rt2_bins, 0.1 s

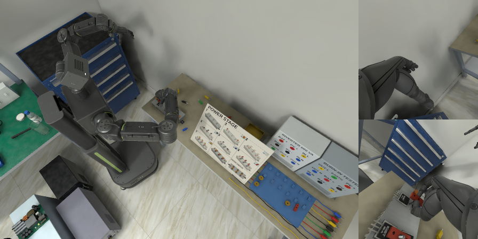R 436 -59 75, -2 10 -99, -18 98 10, 4, tips 15 27 90, 15 49 91, 6 38 53, -9 36 47, -19 35 42. L 448 332 312, 0 0 -100, -100 0 0, 81, tips 13 10 103, 18 -89 104, 3 -90 105, -11 -90 102, -24 -88 86. Base. Camera 179 -807 1211, 22 42 -88, 83 -56 -7

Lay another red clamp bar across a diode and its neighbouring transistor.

0 128 128 128 128 128 128 255 128 128 128 128 128 128 128 128 128 128 128 128 128 128 128 128 128 128 128 128 128 0 128 128 128 128 128 128 128 128 128 128 128 128 128 128 128 128 128 128
